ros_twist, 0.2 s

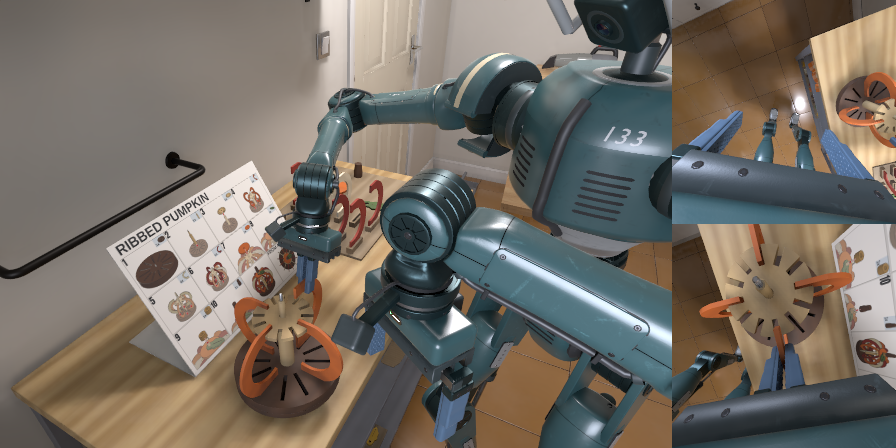R 426 -257 165, 19 12 -98, 50 -87 -1, 6. L 477 110 327, 0 0 -100, 0 -100 0, 110. Base. Camera 686 334 719, -41 -73 -54, -87 49 -1

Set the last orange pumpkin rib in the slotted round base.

right_twist: {linear: {x: -0.003, y: 0.007, z: -0.004}, angular: {x: 0.00, y: 0.00, z: 0.00}}
right_gripper: {position: 0.000}
left_twist: {linear: {x: 0.000, y: 0.000, z: 0.000}, angular: {x: 0.00, y: 0.00, z: 0.00}}
left_gripper: {position: 0.110}
cmd_vel: {linear: {x: 0.000, y: 0.000}, angular: {z: 0.00}}
